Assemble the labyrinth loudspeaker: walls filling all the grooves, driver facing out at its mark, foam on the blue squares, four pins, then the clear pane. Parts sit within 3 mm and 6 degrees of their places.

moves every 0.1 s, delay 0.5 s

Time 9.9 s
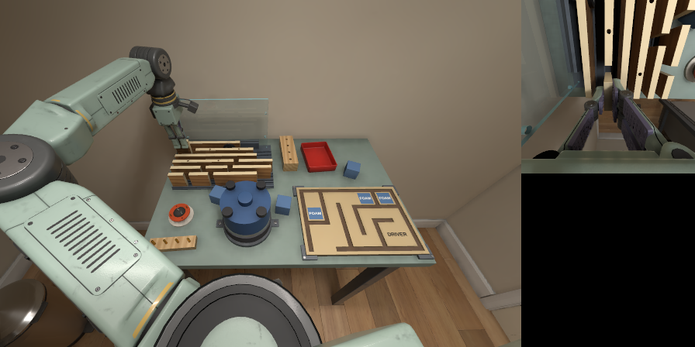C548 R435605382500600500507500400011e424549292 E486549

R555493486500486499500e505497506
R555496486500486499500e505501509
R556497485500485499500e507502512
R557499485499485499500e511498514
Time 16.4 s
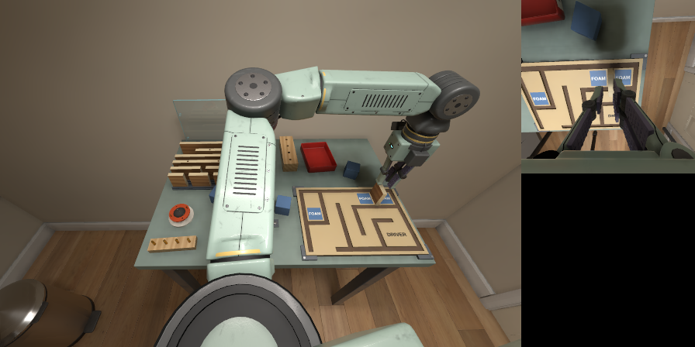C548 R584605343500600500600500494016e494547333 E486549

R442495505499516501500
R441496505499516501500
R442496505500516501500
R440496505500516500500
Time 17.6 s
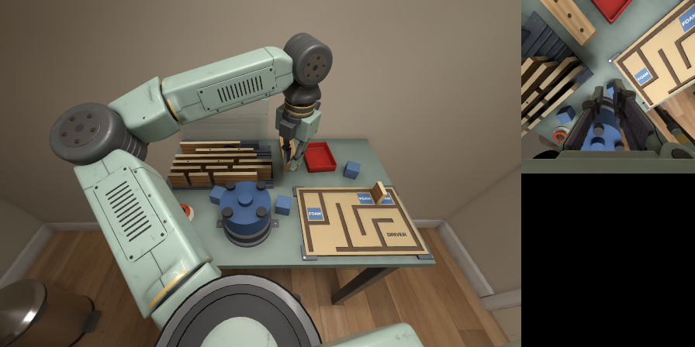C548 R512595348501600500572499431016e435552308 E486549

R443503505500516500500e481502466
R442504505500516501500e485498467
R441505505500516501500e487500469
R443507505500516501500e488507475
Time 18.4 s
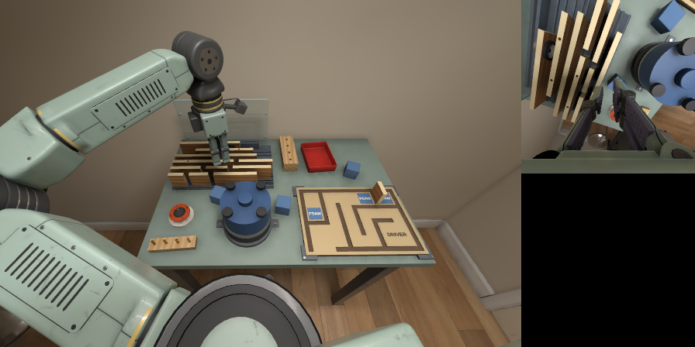C548 R467596351501600500538500407016e416552278 E486549

R467525503501512501500
R482524502500509501500
R493518501
R499510501
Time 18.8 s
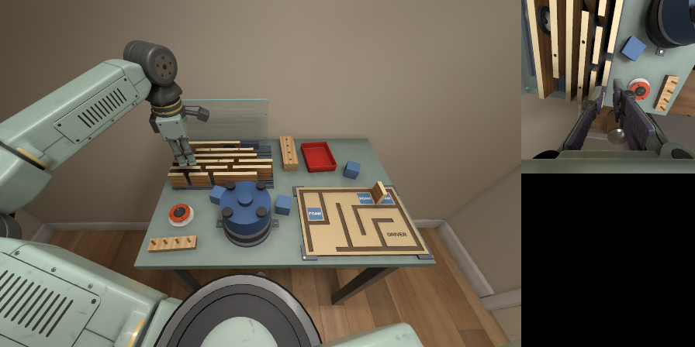C548 R441601353501600500514500401016e413554269 E486549

hold
R501501500
hold
hold
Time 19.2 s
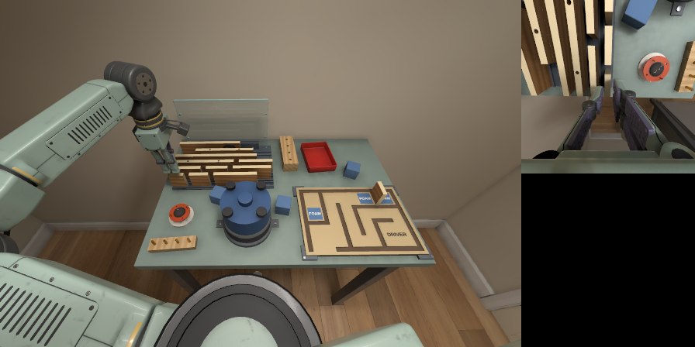C548 R435610354500600500504500400016e411560267 E486549

hold
hold
hold
R499505500501501500500
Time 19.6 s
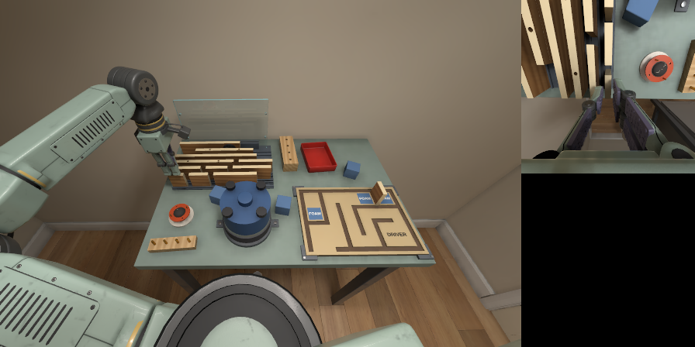C548 R435611354500600500504500400016e411560267 E486549

R499511500
R500518500500500500500
R501520500
R500516500
R499511500
R500505500
hold
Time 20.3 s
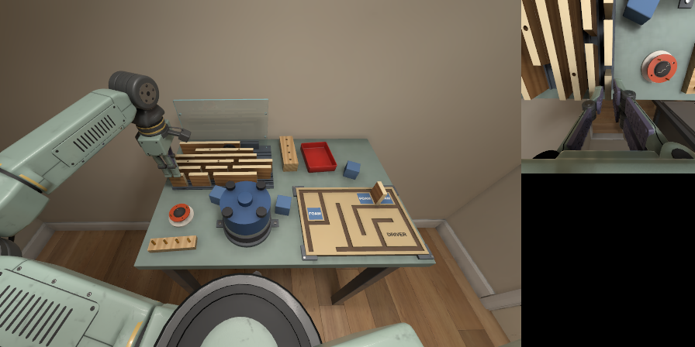C548 R434615354500600501503501400016e411563267 E486549

hold
R500500500500500500484
hold
hold
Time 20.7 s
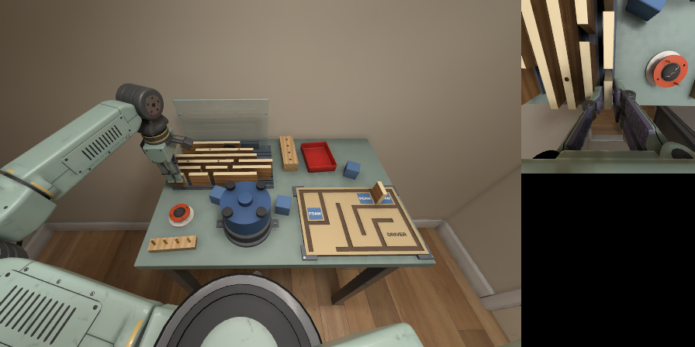C548 R435620354500600500503500400016e410565267 E486549

hold
hold
hold
hold
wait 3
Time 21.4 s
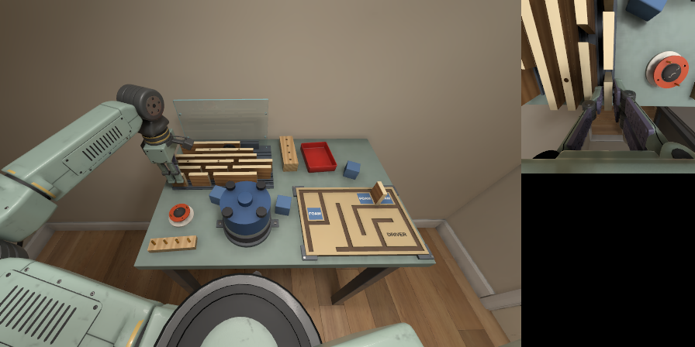C548 R435620354500600500503500400014e410565267 E486549

hold
hold
R500493500
R500485500
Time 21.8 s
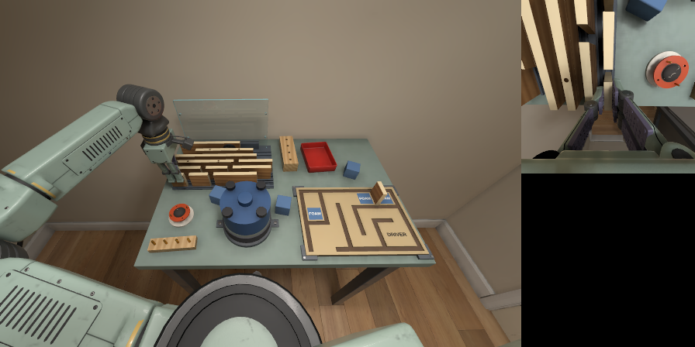C548 R435620354500600500503500400011e410565267 E486549

R500471500
R502460499
R510453497
R520453493
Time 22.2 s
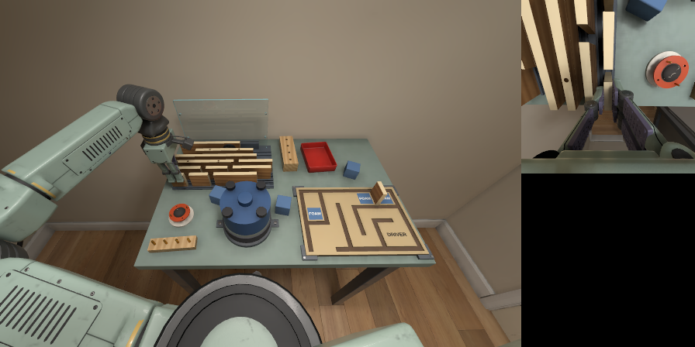C548 R435618354500600500503500400011e410565267 E486549

R532458490
R542464486
R548472485
R551477484
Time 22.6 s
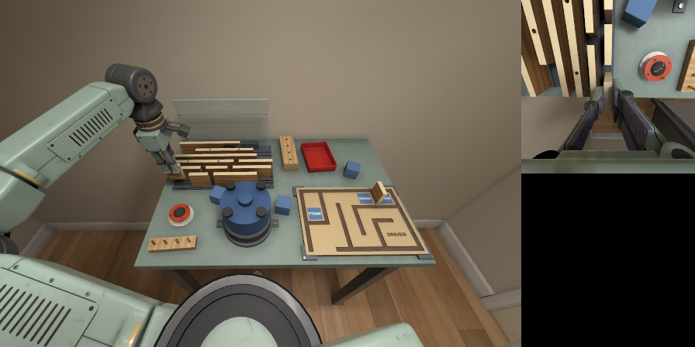C548 R436604353500600501504501400011e412557267 E486549

R553482483
R554485483
R556487483
R555490483
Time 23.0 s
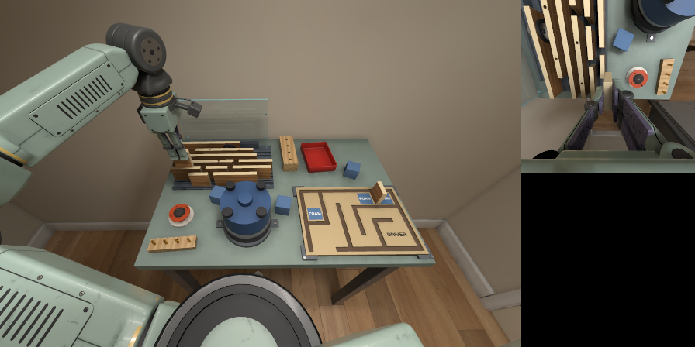C548 R452589348499600501503501400011e415548268 E486549

R555494483500501499500
R556497482e513497528
R556500482e516499533
R556503483e518503538
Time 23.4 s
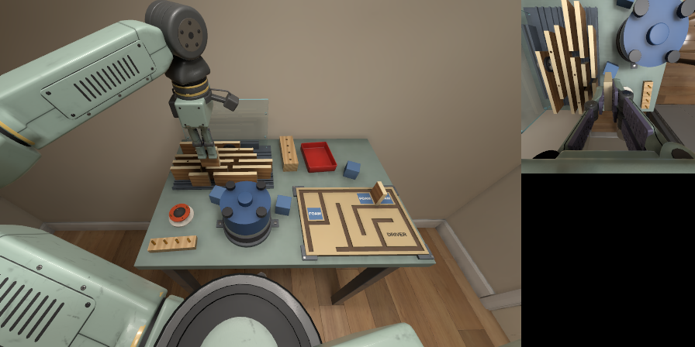C548 R476582341499600501503501400011e419540273 E486549

R555508482e523502539
R555512482e524508543
R553518482e528509543
R550522483e530507539
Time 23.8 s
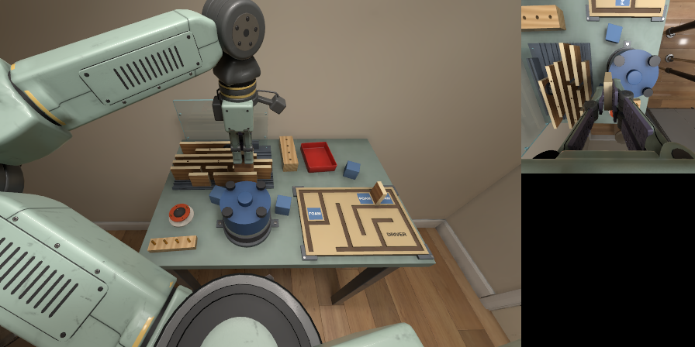C548 R497581335499600501503501400011e425537283 E486549

R548529483e532514540
R544534483e531515537
R537541485
R527542489
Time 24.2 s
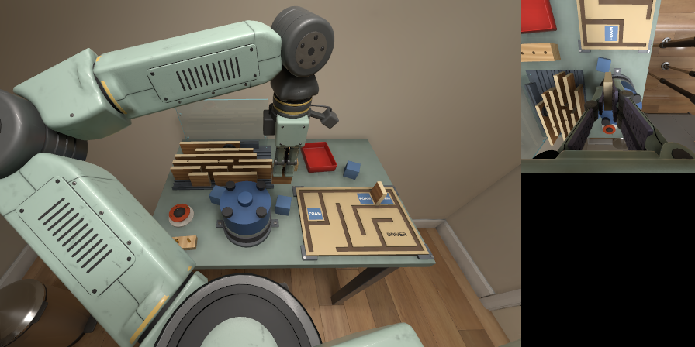C548 R519585328499600501503501400011e434539300 E486549

R516541493
R506536498
R501526500
R499516500
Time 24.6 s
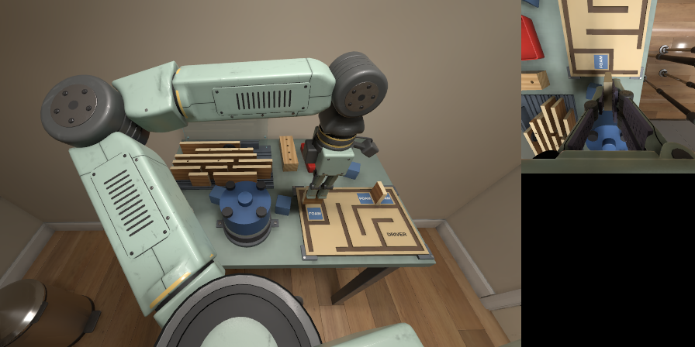C548 R537599321499600501503501400011e447543315 E486549

R500507500
hold
hold
hold
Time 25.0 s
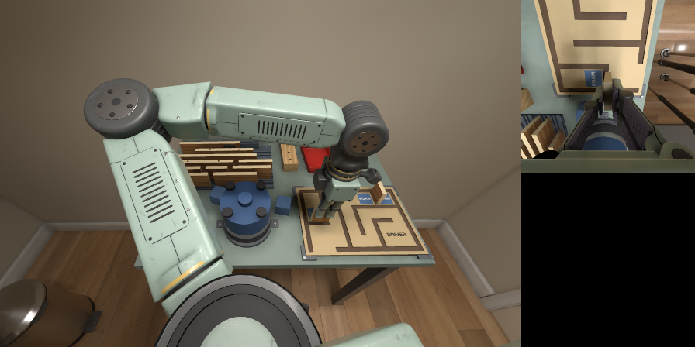C548 R541614320500600501503501400011e451548319 E486549

hold
hold
hold
R500505502
R500510503499500500500
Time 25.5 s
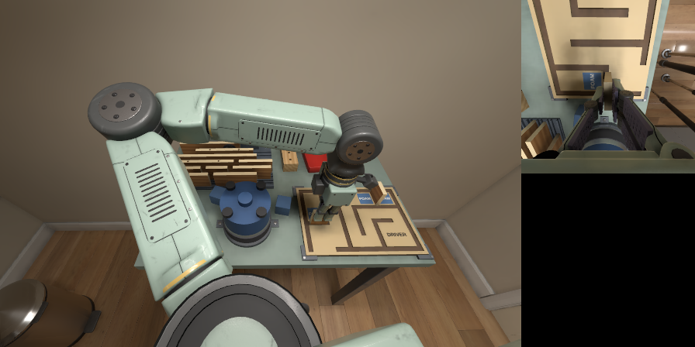C548 R541615320500600501503501400011e451548320 E486549

R500510503
hold
R500501501
R500501501
R500501502
hold
R500501501
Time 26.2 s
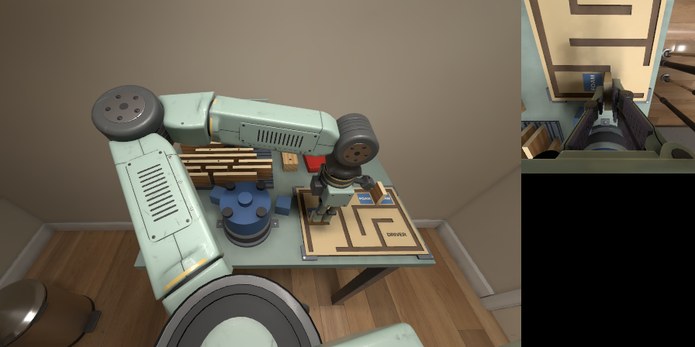C548 R541618321500600500503500400011e451550320 E486549

R500502500
R500503500
R500503499
hold
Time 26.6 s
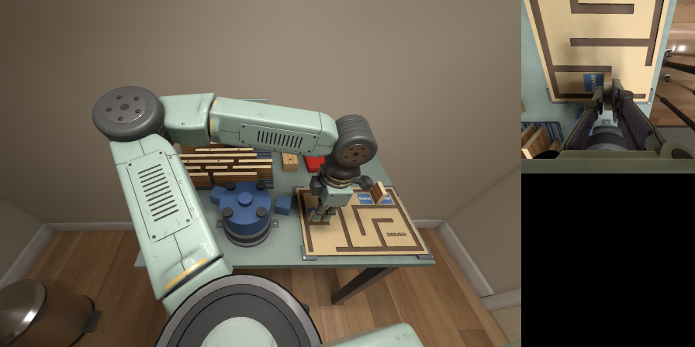C548 R541619321500600499503499400011e451550320 E486549

hold
R500501500500500500510
R500501500500500500505
hold
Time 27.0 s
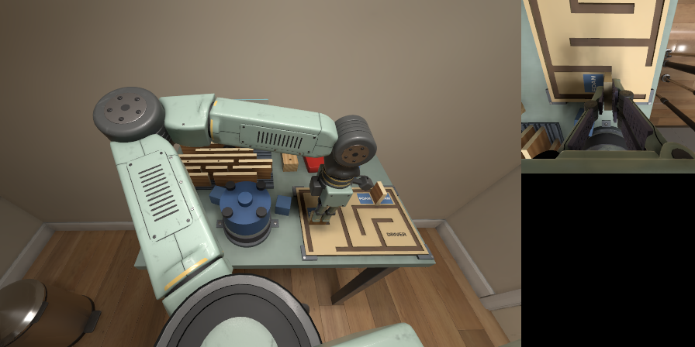C548 R541619321500600500503500400011e451550320 E486549

hold
R500497500
R500491500
R499482501
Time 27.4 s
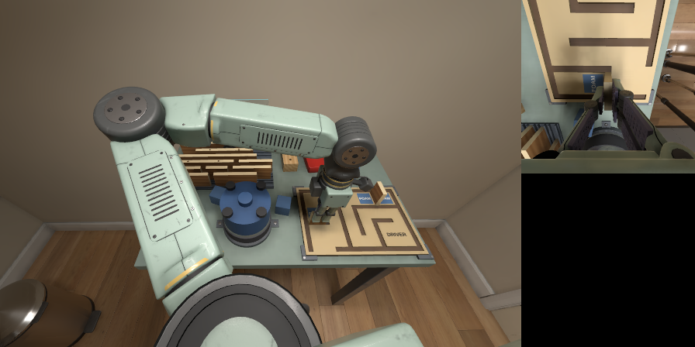C548 R541620321500600500503500400013e451550320 E486549

R498471502
R492464508
R484462518
R475468528
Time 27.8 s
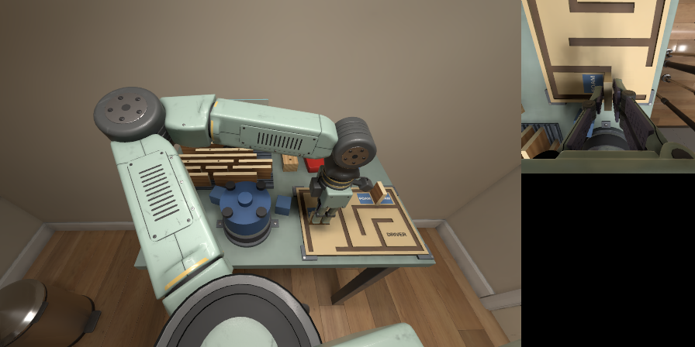C548 R541618321500600500503500400016e451550320 E486549

R468474536
R465482539
R463489541
R462494542
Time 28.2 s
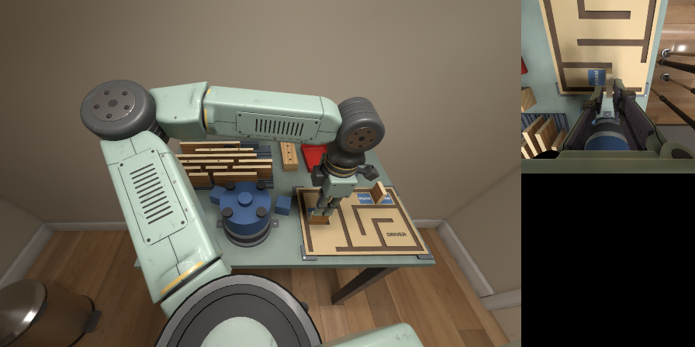C548 R539607323500600500502500400016e447545316 E486549

R462498542
R462502543
R463506542
R464513541
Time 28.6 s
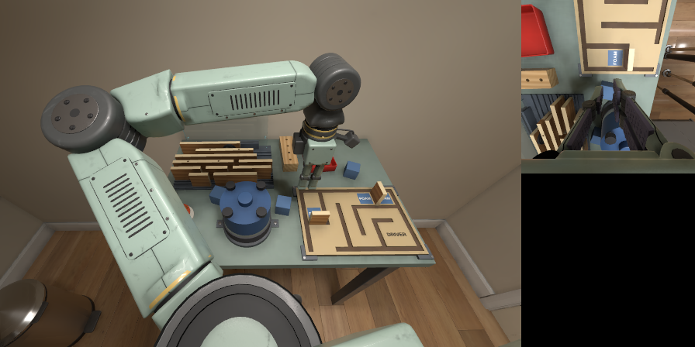C548 R524597339501600500502500400016e439547310 E486549

R468519537
R474525530
R483527521501499501500
R490525512
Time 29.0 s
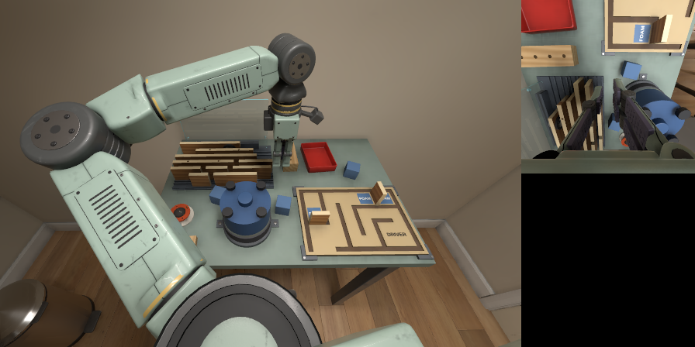C548 R508597356501600499503499400016e434551307 E486549

R496518505
R500510501
hold
hold
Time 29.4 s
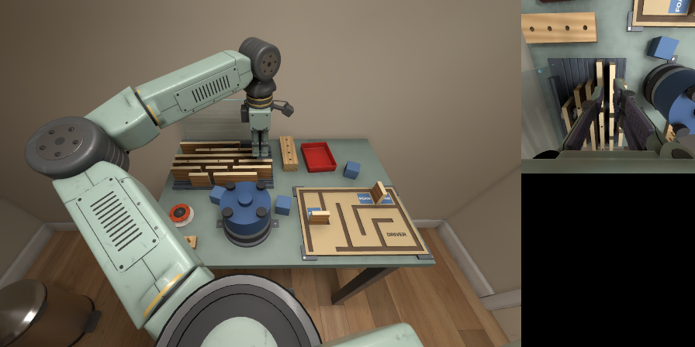C548 R498604368500600499503499400016e432557307 E486549

hold
hold
hold
hold
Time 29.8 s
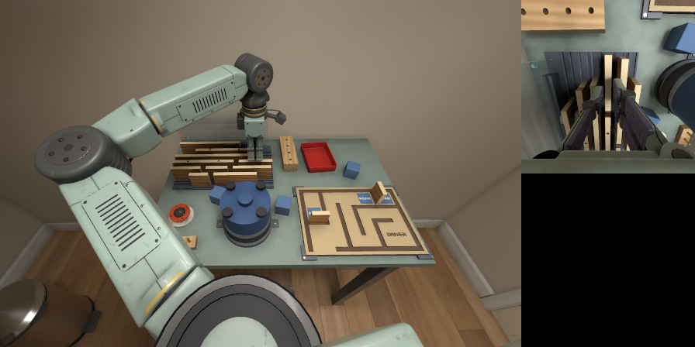C548 R496611370500600500503500400016e432559307 E486549

hold
R500505500
R500511500
R500518500
R500520500
R500517500e497514500
R500511500e498510500
hold
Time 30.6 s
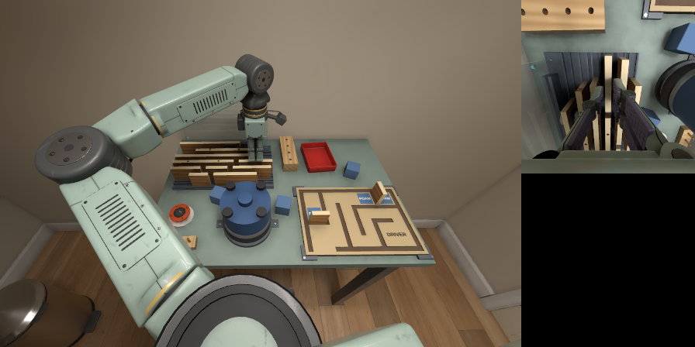C548 R496612370500600500503500400016e432560307 E486549

R500502500
hold
R500500500500500500484
hold
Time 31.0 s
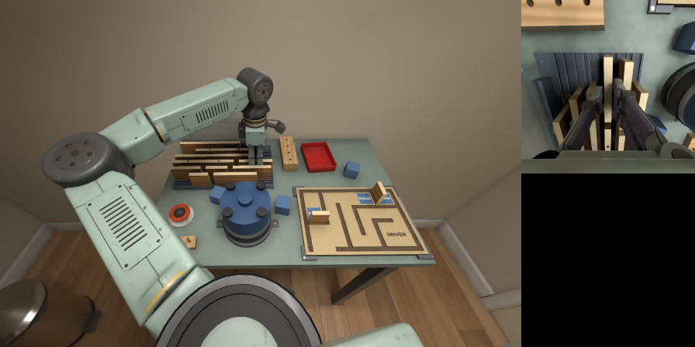C548 R496619370500600500503500400016e431565308 E486549

hold
hold
hold
hold
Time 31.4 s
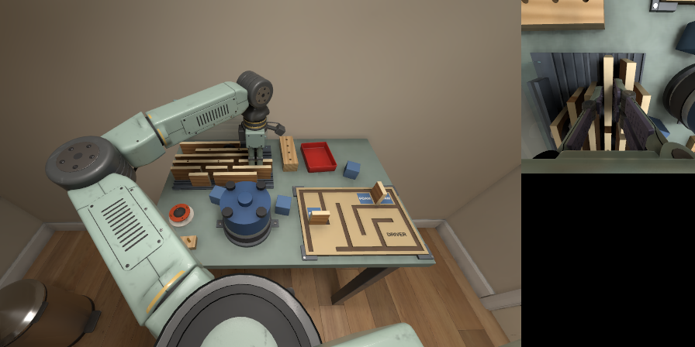C548 R496620370500600500503500400016e431565308 E486549

hold
hold
hold
hold
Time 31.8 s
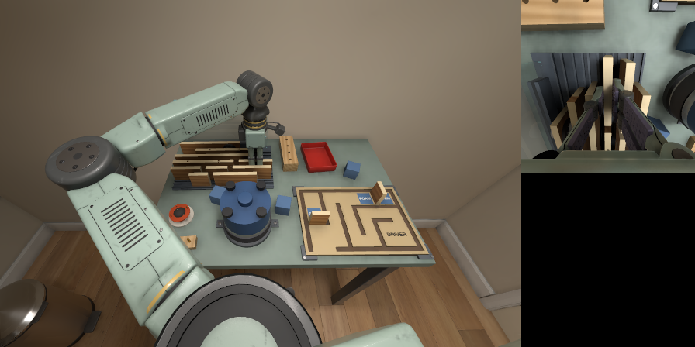C548 R496620370500600500503500400011e431565308 E486549

R500494500
R500486500
R500472500
R500462499500498500500
R502457498500492500500
R504458497500486500500
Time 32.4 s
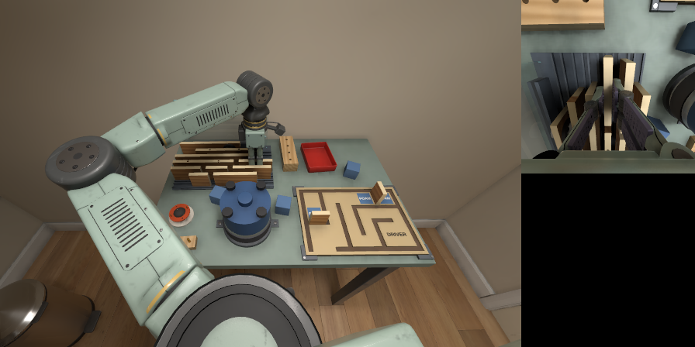C548 R496619370500600500503500400011e431564307 E486549

R508462495499482500500
R513464492500481500500
R518469489500481500500
R522473486500481500500
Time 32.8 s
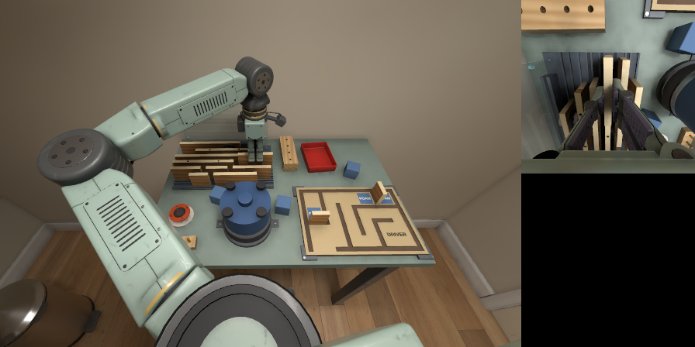C548 R496605370500600500508501400011e432557307 E486549

R525477483500480500500
R528481481500480500500
R530485480500480500500
R530489480499481499500
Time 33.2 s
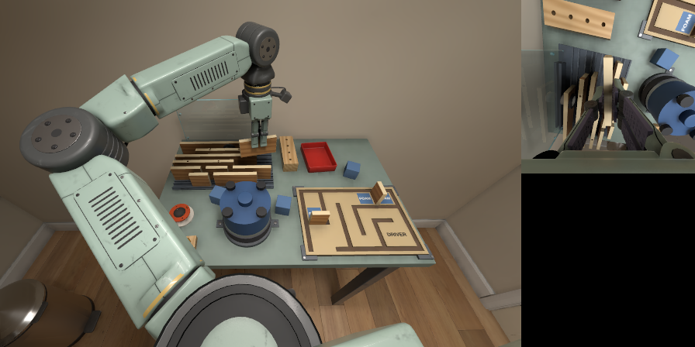C548 R501591367500600500533500406011e436548307 E486549

R531491478499481499500e513495508
R531493478500481500500e513500511
R531497479500481500500e514500511
R531500478500481500500e515501513
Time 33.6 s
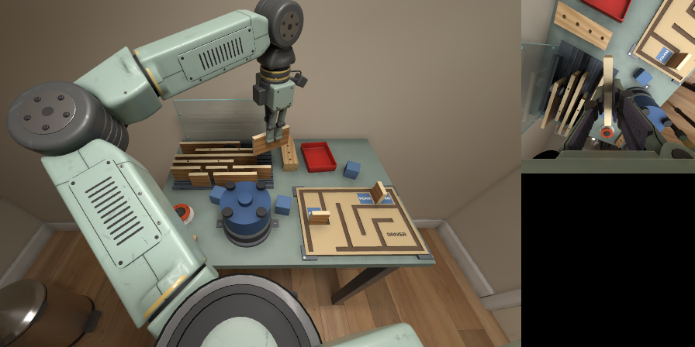C548 R511583360499600501555501417011e441539307 E486549

R531505478499481500500e515501512
R530510478499480500500e515504513
R528515480500480499500e514508514
R527519480500480499500e514507513
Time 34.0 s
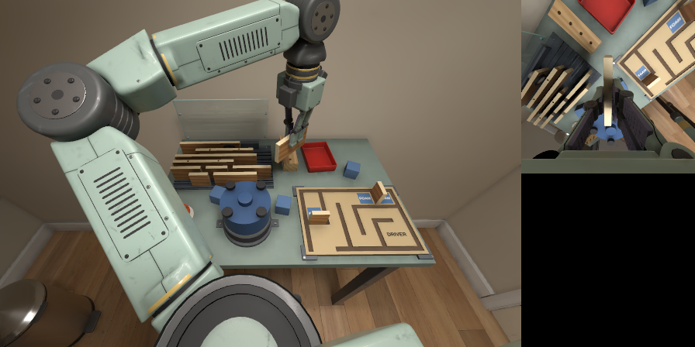C548 R524580352500600500576501435011e446537311 E486549

R524523482500481500500e513511514
R522526484500481500500e514513514
R519529486500481499500e511510511
R514531489500482500500
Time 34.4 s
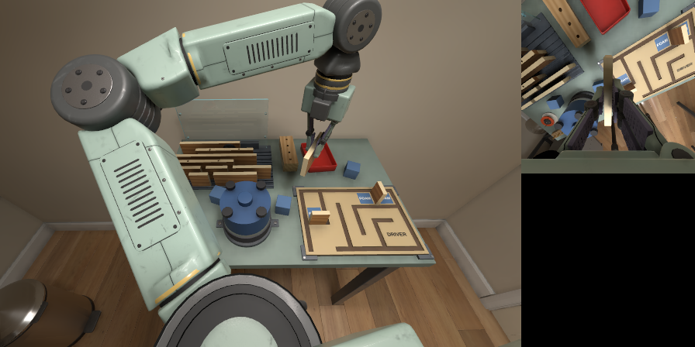C548 R538583342500600500592500461011e453538316 E486549

R508533494500486500500
R504534497500490499500
R501534500
R500530500
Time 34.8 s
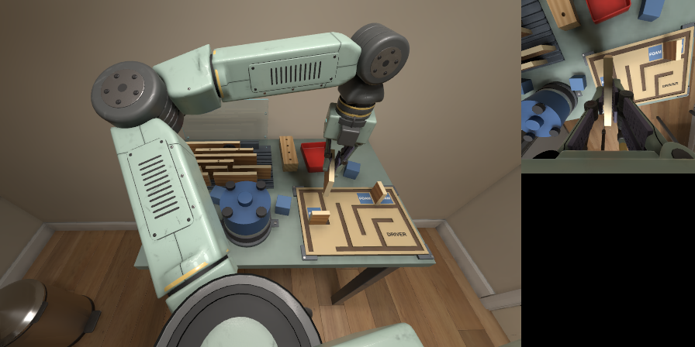C548 R547594335500600500599500487011e458542322 E486549

R500523500500500500500
R500514500
R500506500
hold
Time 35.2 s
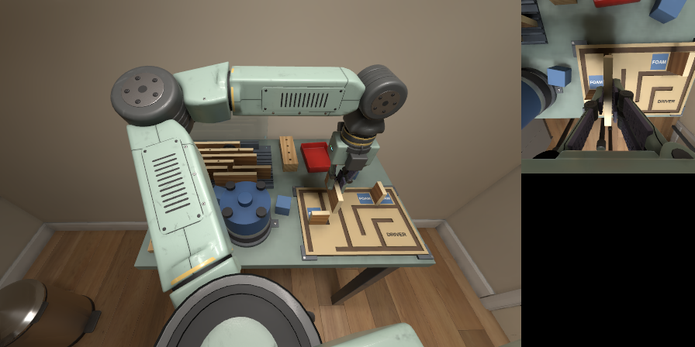C548 R549608334500600500600500502011e459546324 E486549

hold
hold
hold
hold
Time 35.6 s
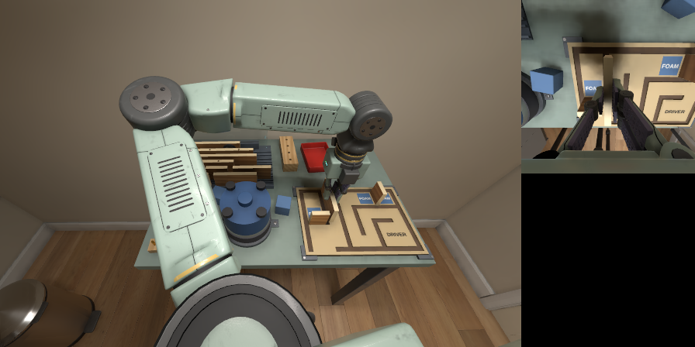C548 R549615334500600500600500502011e459548325 E486549

hold
R498505501
R496510501499500501500
R497510501
R499505501
R499501500
R498500500
R498500500
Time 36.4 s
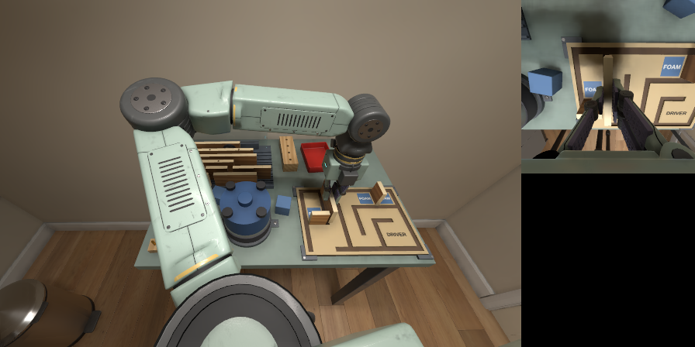C548 R548618334499600499600501502011e459549325 E486549

R498501500
R499502500
R499503500
R500504500
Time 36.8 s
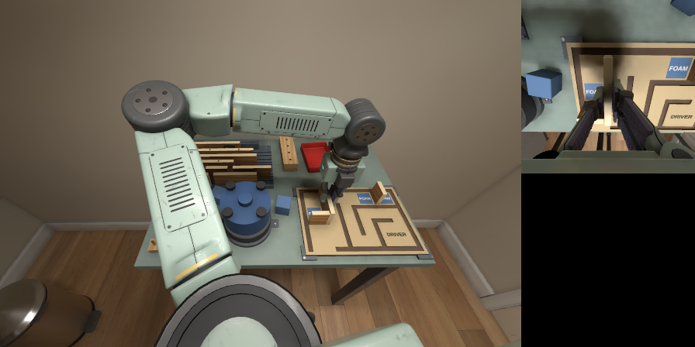C548 R548618334499600499600501502011e459550325 E486549

R500505500
hold
hold
R500501500500500500510
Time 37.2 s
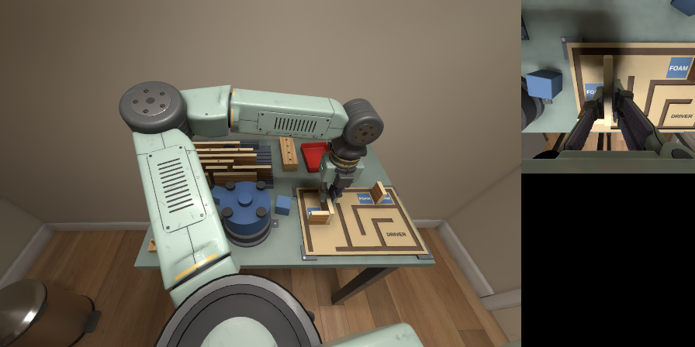C548 R548618334500600499600500502011e458550325 E486549

R500501500500500500505
R500501500
hold
R500499500
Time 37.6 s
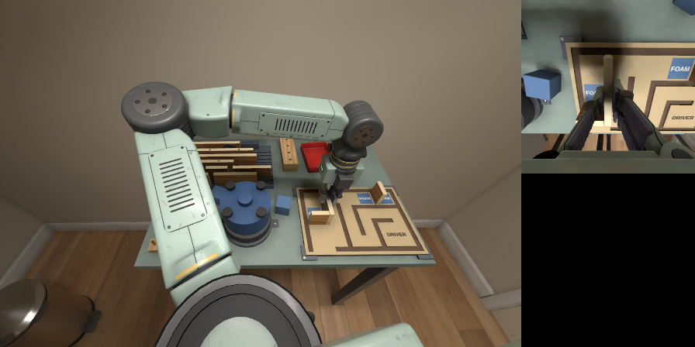C548 R548619334500600499600500502011e459550325 E486549

R500494500
R500486500500501500500
R499472501500504500500
R496462502500507500500e496490494
R488457506500513500500
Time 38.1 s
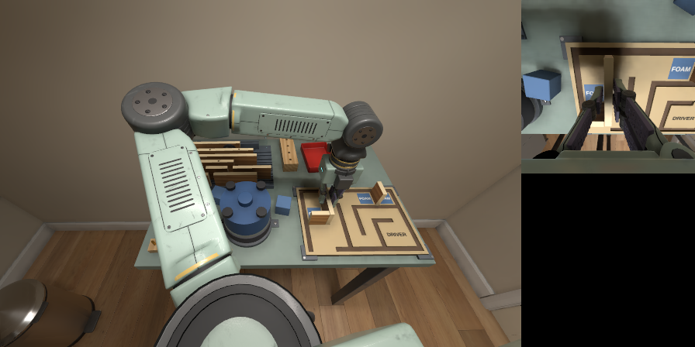C548 R548620334500600499600500502016e459550325 E486549

R478458511500517500500
R469463517500519500500
R463469519500520500500
R459475521500521501500
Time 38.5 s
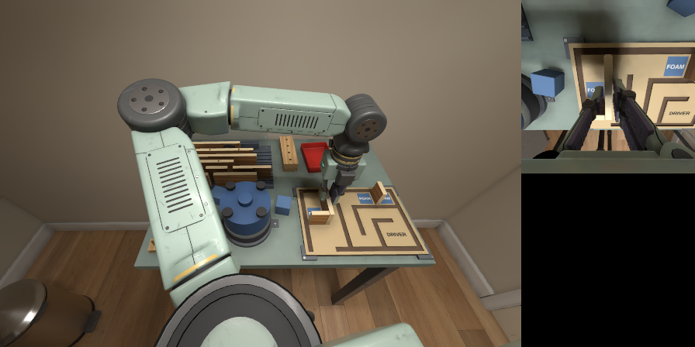C548 R548612334500600499600500499016e458547323 E486549

R457480522500520501500
R455483523500520500500
R456486522500520500500e478499480
R455488523500520501500e480497480
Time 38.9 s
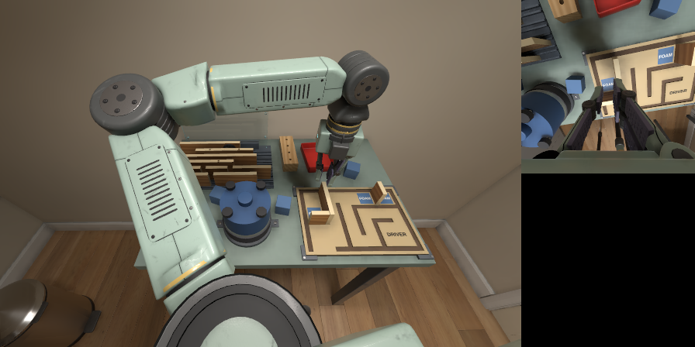C548 R538595339500600500597500475016e449546318 E486549

R454491524500520501500e482493479
R453496524500520500500e482497480
R453499524500520500500e484500483
R454504523501520500500e486499483
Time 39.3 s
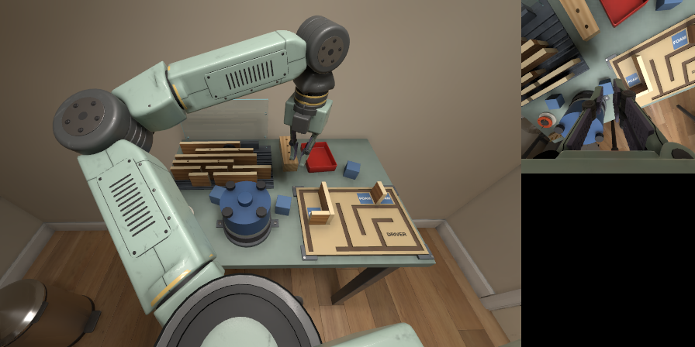C548 R521587348501600500586499449016e439548310 E486549

R454508524501521501500e488502486
R454512523501521501500e488510490
R457515522500520500500e490510492
R458521521500520500500e492504491
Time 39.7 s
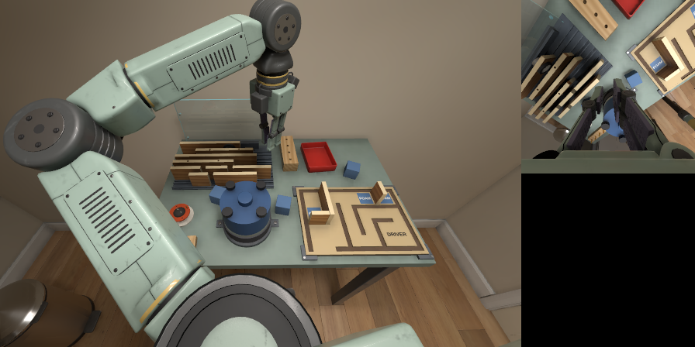C548 R501584357500600499569499427016e432547302 E486549

R460525520501520500500e492508493
R465530518501520500500
R471534515501519500500
R480534511500516501500
